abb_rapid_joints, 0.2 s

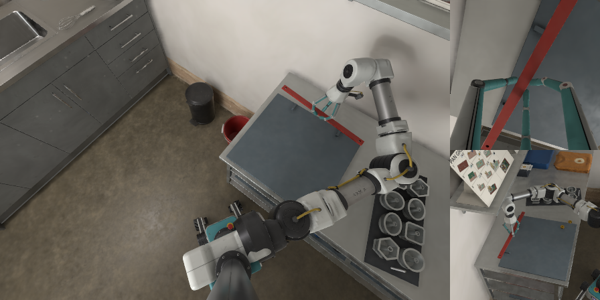R joints 94 94 -76 78 -93 102 51, 404 -657 85, 0 0 -100, -39 92 0, 25, tips 0 -24 199, 13 10 198, -13 11 198. Torso joints 274. Base. Camera 116 -35 913, 33 -13 -93, -38 -92 -1
MoveAbsJ [94.0,93.8,-75.9,78.2,-92.7,101.7,51.0], vmax, fine, tool0;
g_MoveTo 25.2;
Set_thumb [0.0,-24.4,198.9];
Set_index [12.8,9.9,197.6];
Set_middle [-12.6,10.5,197.6];
Set_torso [274.4];
Set_base [0.0,0.0,0.0];

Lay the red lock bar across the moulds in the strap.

MoveAbsJ [95.1,93.6,-73.4,80.6,-92.9,105.4,64.3], vmax, fine, tool0;
g_MoveTo 10.5;
Set_thumb [0.0,-14.8,196.5];
Set_index [10.2,4.2,195.8];
Set_middle [-9.9,3.9,196.2];
Set_base [0.0,-0.1,0.0];
